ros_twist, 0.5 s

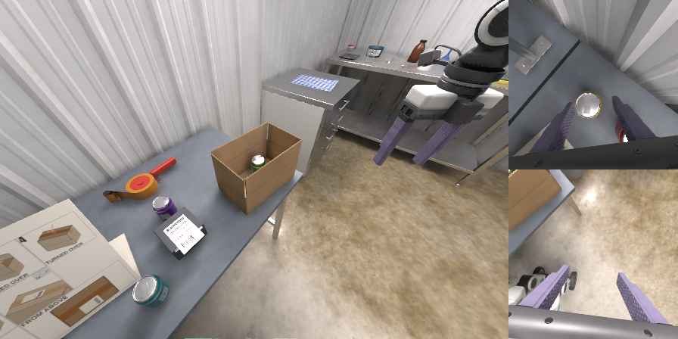R 461 -359 1083, 0 0 -100, 0 -100 0, 90. L 261 835 894, -4 30 -95, 99 14 0, 72. Base. Head 0 46. Camera 151 0 1364, 70 0 -72, 0 -100 0

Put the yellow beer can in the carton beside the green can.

right_twist: {linear: {x: 0.000, y: 0.000, z: 0.000}, angular: {x: 0.00, y: 0.00, z: 0.00}}
right_gripper: {position: 0.090}
left_twist: {linear: {x: -0.021, y: -0.005, z: -0.098}, angular: {x: 0.00, y: 0.00, z: 0.01}}
left_gripper: {position: 0.090}
cmd_vel: {linear: {x: 0.000, y: 0.000}, angular: {z: 0.000}}
head: {pan: 0.00, tilt: 0.00}
